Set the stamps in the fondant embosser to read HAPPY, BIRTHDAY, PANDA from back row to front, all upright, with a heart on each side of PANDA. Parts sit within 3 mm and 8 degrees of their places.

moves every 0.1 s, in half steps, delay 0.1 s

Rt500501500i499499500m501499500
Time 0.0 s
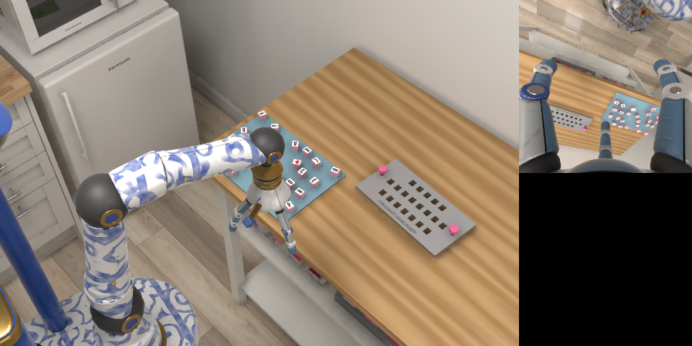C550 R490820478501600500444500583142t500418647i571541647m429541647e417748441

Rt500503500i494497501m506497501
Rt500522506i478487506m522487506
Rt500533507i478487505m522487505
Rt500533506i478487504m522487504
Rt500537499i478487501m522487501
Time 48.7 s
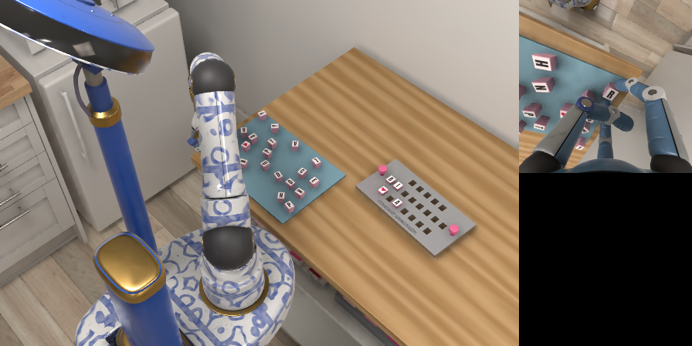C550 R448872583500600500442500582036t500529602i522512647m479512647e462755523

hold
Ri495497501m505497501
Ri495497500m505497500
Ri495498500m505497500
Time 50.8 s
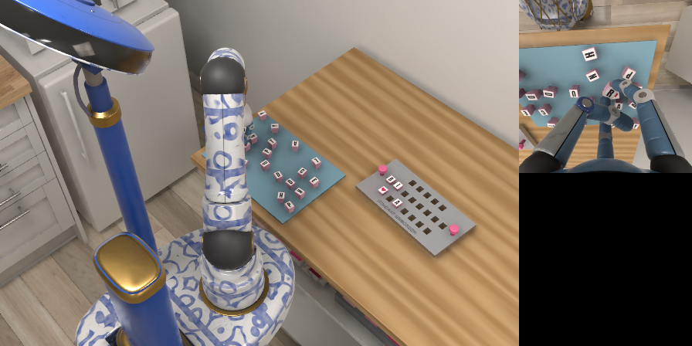C550 R470861576499600500492500600029t500529602i517510651m483509651e470746514

R623498461500584500500
R621500462500584500500
R621500462499584501500e529502496
R623500461499584501500
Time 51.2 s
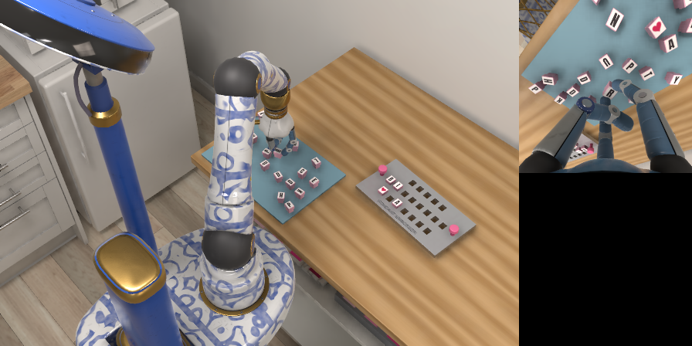C550 R497861568499600501553500585029t500529602i517510651m483509651e477743510

R623500461500584500500
R623500461500584500500
R621498462499584501500
R621498462499584501500
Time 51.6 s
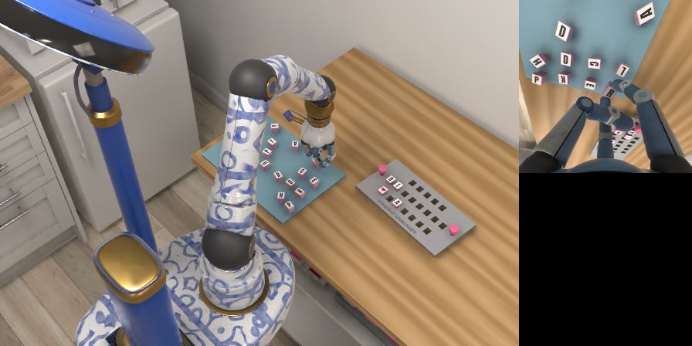C550 R523861559498600501593501537029t500529602i517510651m483509651e485745510

R621500462500584500500
R621500462500584500500
R621502462499582501500
R621506462499582501500
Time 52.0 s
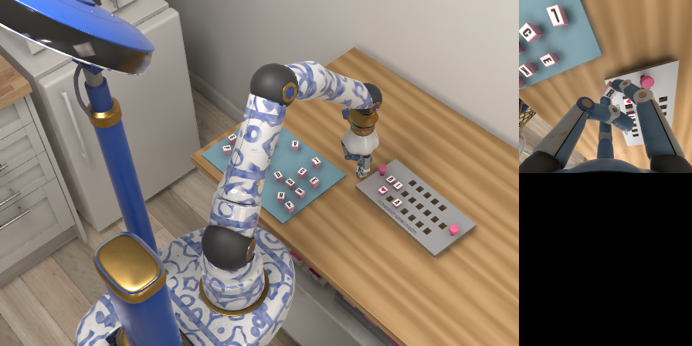C550 R549861551498600502597503475029t500529602i517510651m483509651e495751513

R608514466499574499500
R591518470499562499500
R559518480500542500500
R532516491500522500500
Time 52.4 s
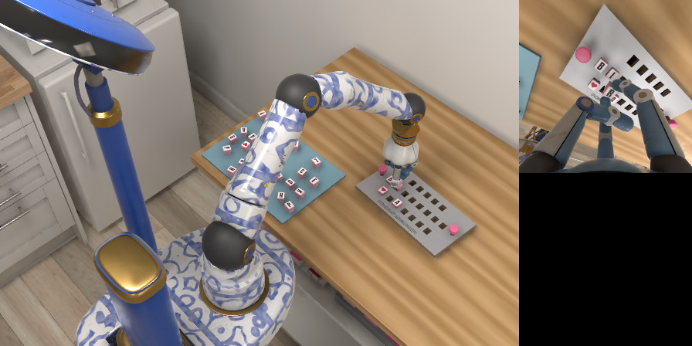C550 R573864544497600501570503428029t500529602i517510651m483510651e508762516

hold
hold
R500500500501500499500
R500500500
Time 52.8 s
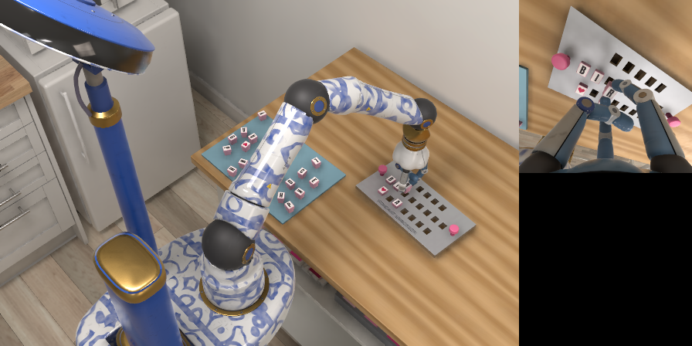C550 R577866543497600502562503422029t500529602i517510651m483509651e511765516

hold
R499502501501500499500
R499508499503500500500
R499510499
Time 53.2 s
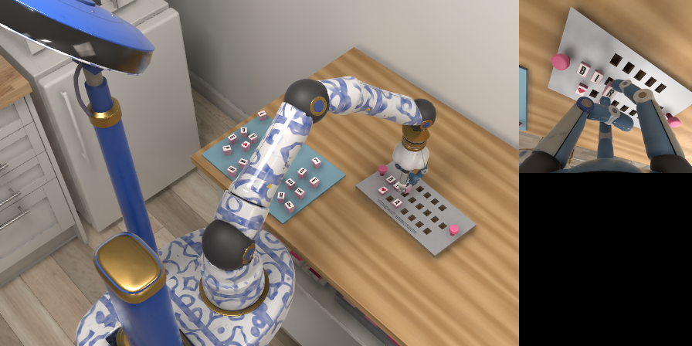C550 R577866543498600503562503421029t500529602i517510651m483509651e511765516

R500512500
R500510500
R500508500
R500506500
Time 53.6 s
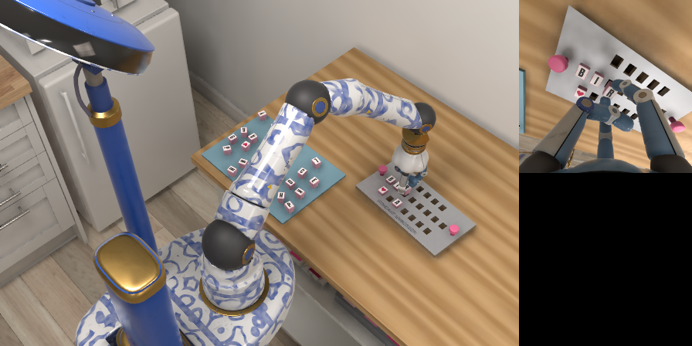C550 R577869543498600503562504421029t500529602i517510651m483509651e511766516

R500506500
R500506500
R500506500
R500508500
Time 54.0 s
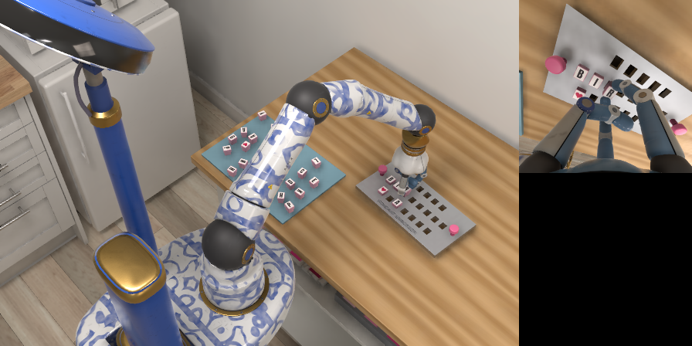C550 R577870543498600503562504422029t500529602i517510651m483509651e512766516

R499510499
R499510499
R500504500
hold
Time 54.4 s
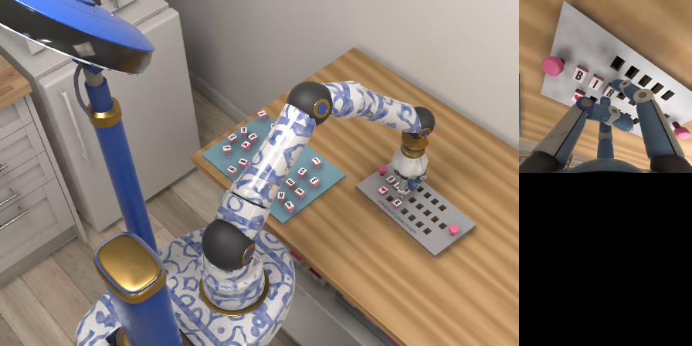C550 R577872543498600503562504422029t500529602i517510651m483510651e512767517

hold
Ri497500499m503500499
Ri501500500m496502500
Ri501500499m495503499
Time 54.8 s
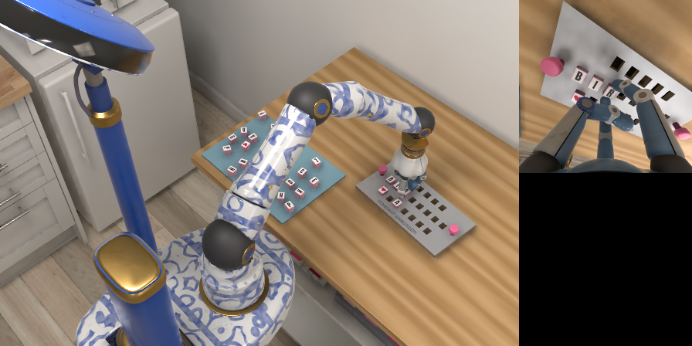C550 R577872543498600503562504422029t500529602i517510651m483510651e512767517

Ri500500499
hold
Rm501500500
Rm502499500
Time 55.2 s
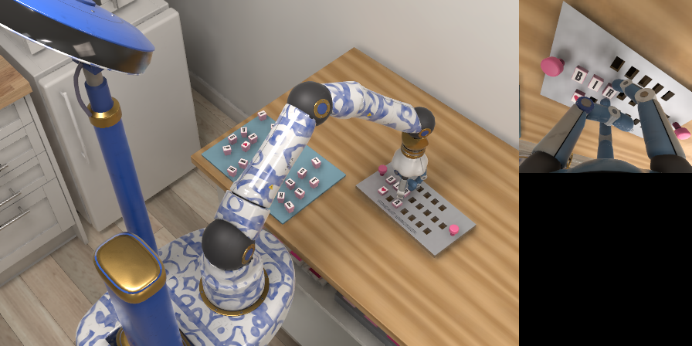C550 R577872543498600503562504422033t500529602i518510650m479512650e512767517

Ri501501499m502499499
Ri504502499m500500498
Ri504503499
Ri504502499m498501499
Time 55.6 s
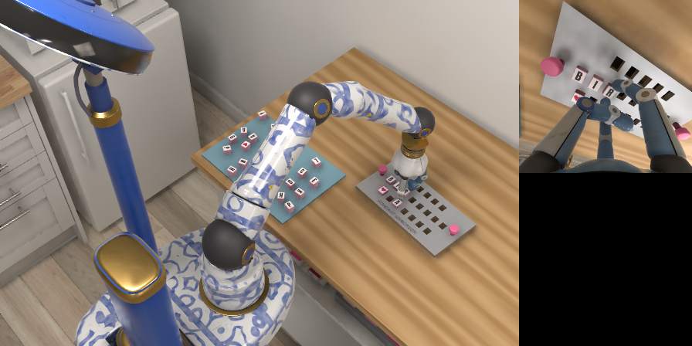C550 R577872543498600503562504422032t500529602i518511650m480511649e512767517

Rm499501499
Ri501501498
R500496500i500500498
R500480500m499500499
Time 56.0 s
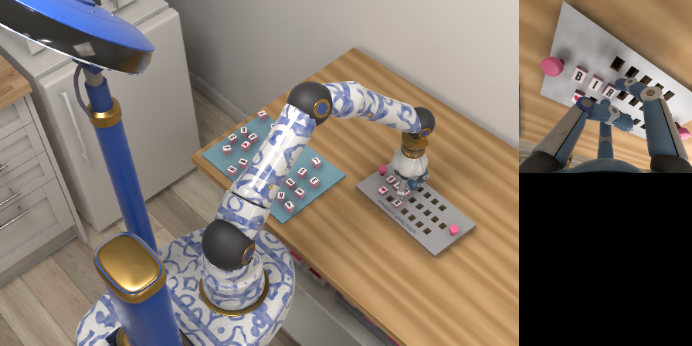C550 R577872543498600503562504422036t500529602i522513648m479512648e512767517

R497466500
R490468498500496500500
R477478499500492500500e476478500
R449486500500486500500
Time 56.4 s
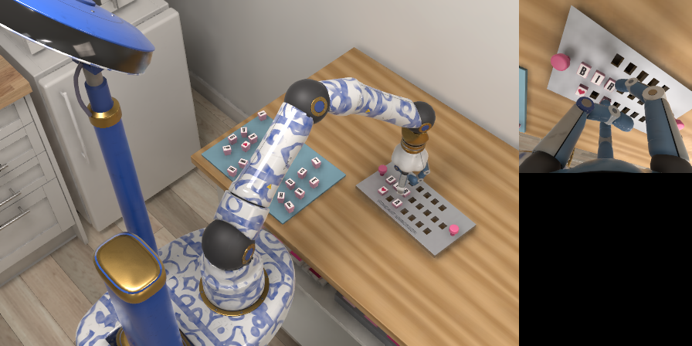C550 R576867543498600504563504422036t500529602i521512647m479512647e510764515

R416490499499478499500
R387496496499470499500
R371498496499466499500
R364500497499464499500
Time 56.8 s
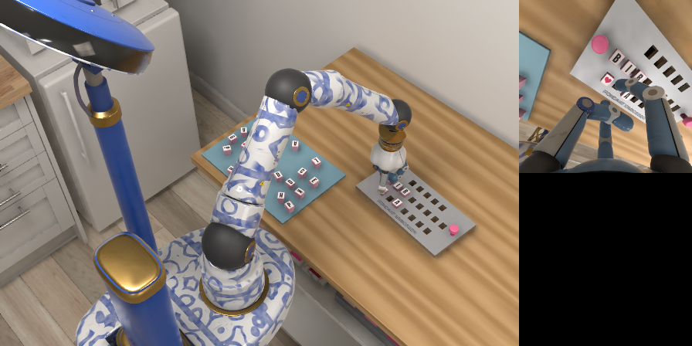C550 R559865542499600503574503433036t500529602i521512647m478512647e499754514

R361500497497464500500
R364500497497464500500
R364500497497464500500
R366502496497464500500
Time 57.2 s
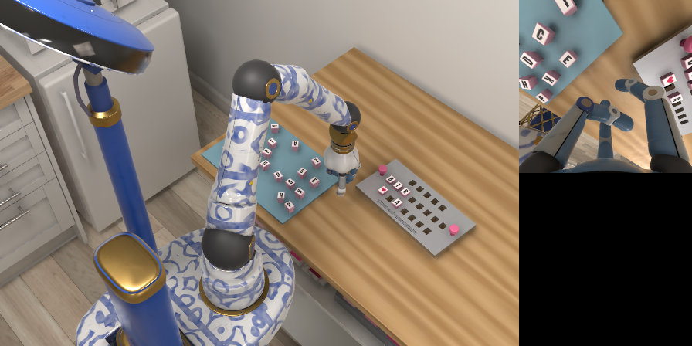C550 R530865542500600502589501455036t500529602i521512647m478512647e484743508

R366504496497464500500
R380508497497468500500
R398512497496472501500
R434512497497482503500
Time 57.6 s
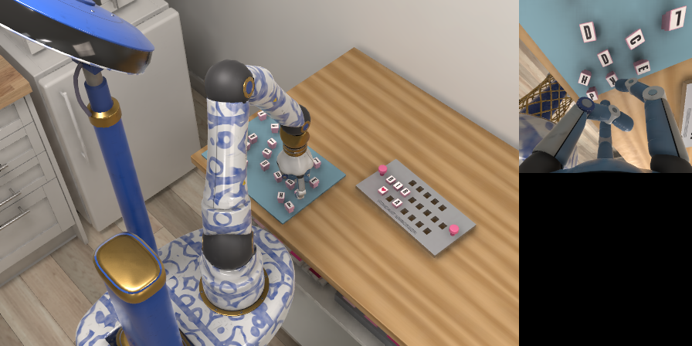C550 R502866541501600501598499479036t500529602i521512647m478512647e471737502

R465510499500492503500
hold
R497502500500498500500
hold
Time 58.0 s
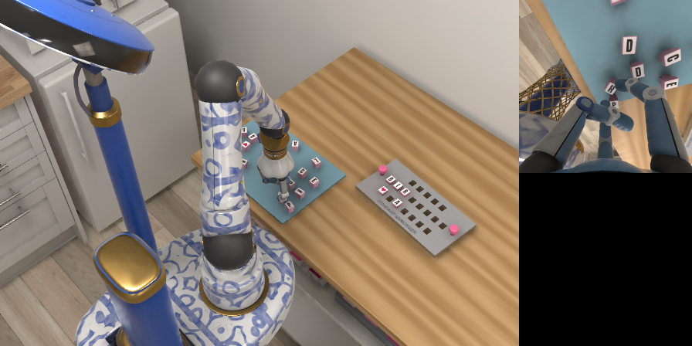C550 R493868540500600500599500488036t500529602i521512647m478512647e468737502

hold
hold
R500502500
R499506501
R500510500
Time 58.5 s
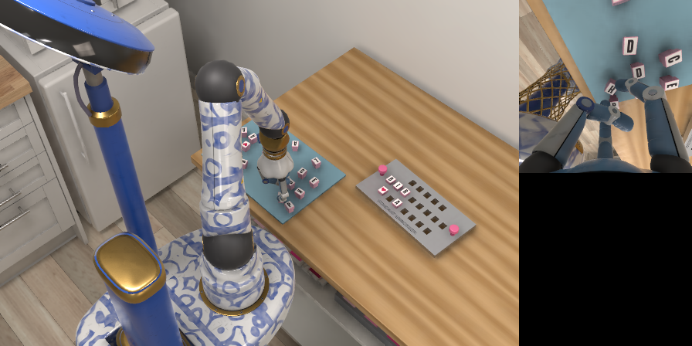C550 R493868541500600500599500488036t500529602i521512647m478512647e468737502

R500512500
R500512500
R500510500
R500510500
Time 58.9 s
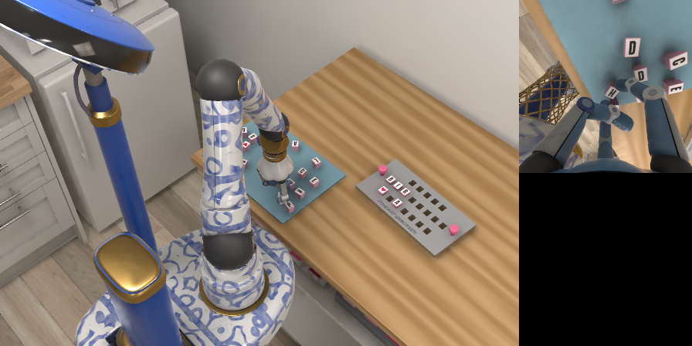C550 R493871541500600500599500488036t500529602i521512647m478512647e468739504

R500508500
hold
hold
hold
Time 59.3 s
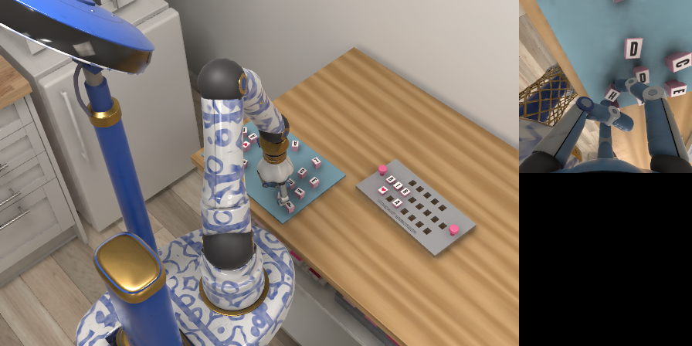C550 R493872541500600500599500488036t500529602i521512647m478512647e469739505

Ri498499500m502499500
Ri495497501m505498501
hold
Ri495497501m505498501
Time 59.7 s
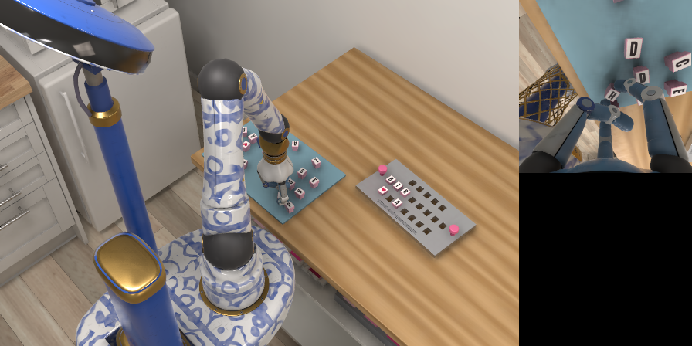C550 R493872541500600500599500488033t500529602i519511647m481511647e469739505

Ri495497500m505497500
Ri495498500m505497500
Ri495498500m505498500
Ri494499500m506499500
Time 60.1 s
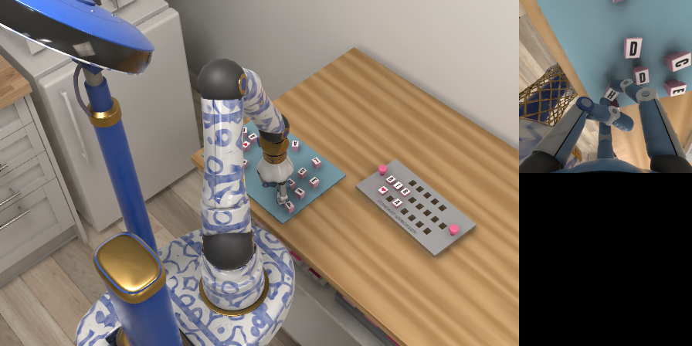C550 R493872541500600500599500488029t500529602i517509649m483509649e469739505

Ri494500500m506500500
Ri492500499m507500499
Rm509500499
hold
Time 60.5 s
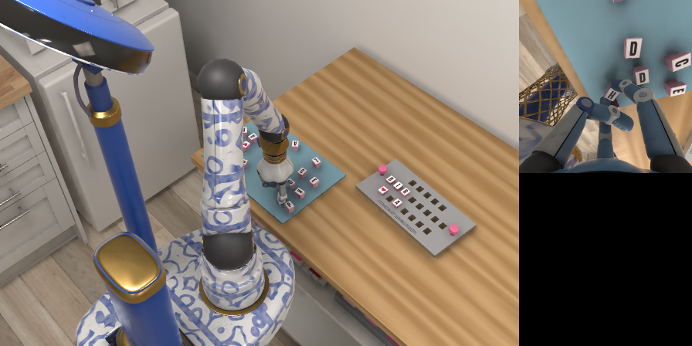C550 R493872541500600500599500488029t500529602i517509651m483509650e469739505

hold
R500472500
R501446499
R509450498500494500500
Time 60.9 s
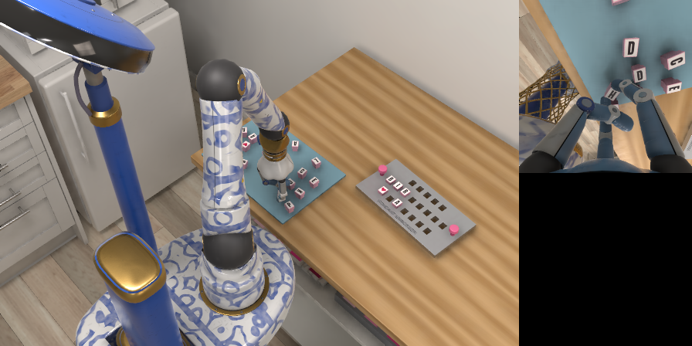C550 R493868541500600500599500488029t500529602i517509651m483510652e468738503

R521470500499486501500
R551484506499464501500
R580488509499442499500
R607494509499424499500
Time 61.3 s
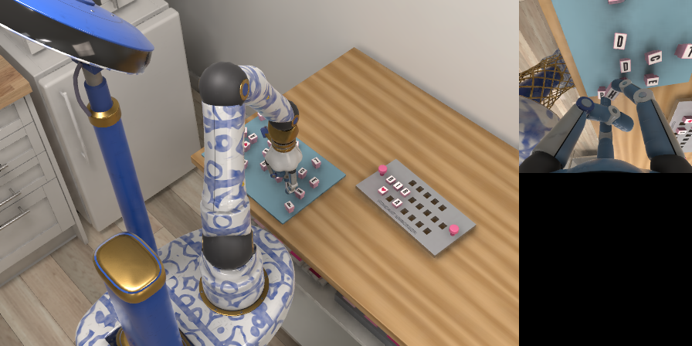C550 R500862541500600500600500508029t500529602i517509651m483510652e470735498

R621498510500412500500
R628500509500408500500
R628498509499408499500
R628498509499406499500
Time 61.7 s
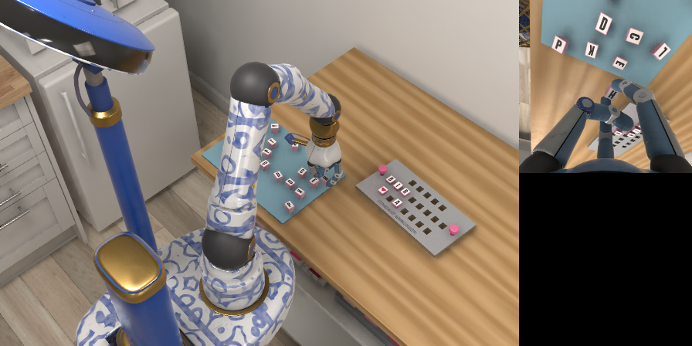C550 R526861543500600499575501566029t500529602i517509651m483510652e485739502

R628500509499406499500
R631500509500404500500e579544508
R627500511500406500500e578548503
R627502511500406500500
